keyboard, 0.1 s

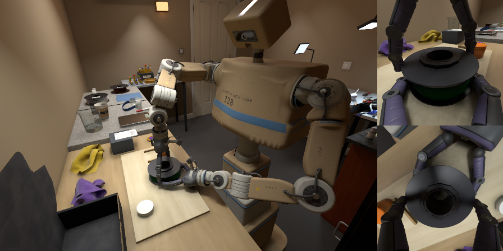R -120 486 599, 0 100 1, -14 1 -99, 126, tips 0 -75 145, 0 74 146. L -100 521 588, -87 24 44, 45 0 89, 114, tips 0 67 147, 0 -64 147. Base. Camera 542, -1 45 90, 100 3 0

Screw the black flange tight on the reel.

R> d1 e8 x10 index 0 -2 -1 L> x15
